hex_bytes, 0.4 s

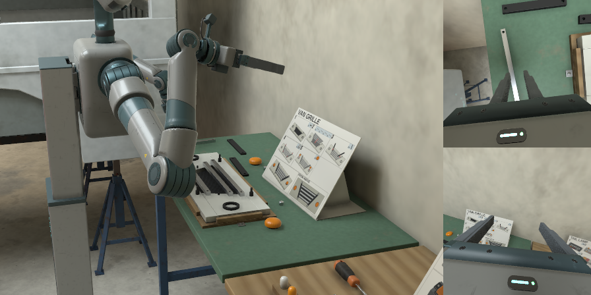R 122 302 1624, 86 29 43, 46 -5 -89, 128. L -176 763 2498, 29 95 10, 32 0 -95, 37. Base. Camera 816, 0 32 95, 100 1 0

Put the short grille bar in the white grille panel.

8027FC80280080080000080C7968088127FF7CDB64800800800
